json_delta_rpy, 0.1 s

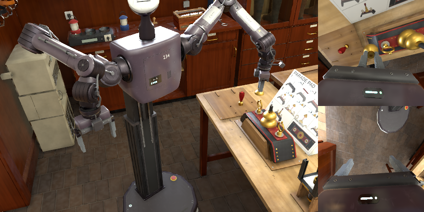R 284 -393 408, 0 0 -100, 0 100 0, 110. L 276 562 229, -2 -2 -100, 70 -71 0, 20. Base. Camera 1049 -622 1061, -69 45 -57, 59 81 -7

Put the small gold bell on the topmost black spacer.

{"left": {"position": {"x": 15.6, "y": -9.4, "z": 14.9}, "rotation": {"roll": -0.4, "pitch": 0.5, "yaw": 0.0}, "grip": 0.00}}
